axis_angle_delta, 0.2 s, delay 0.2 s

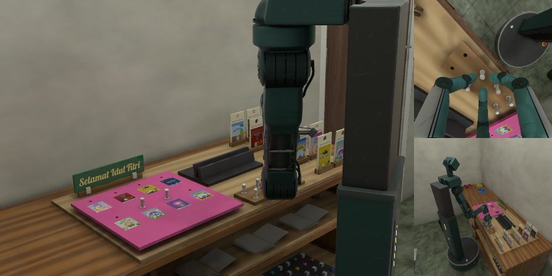R 189 -373 80, 0 1 -100, 13 99 1, 28, tips 0 -22 152, 19 11 152, -19 11 152. Base. Camera -239 1091 676, 40 -86 -30, -91 -41 -4

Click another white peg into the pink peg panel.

position: 0.1 0.0 -0.3; rotation: -0.92 0.28 0.28 0.2; gripper: 2.6; thumb: 0.0 0.2 0.0; index: -0.2 -0.1 0.0; middle: 0.2 -0.1 0.0
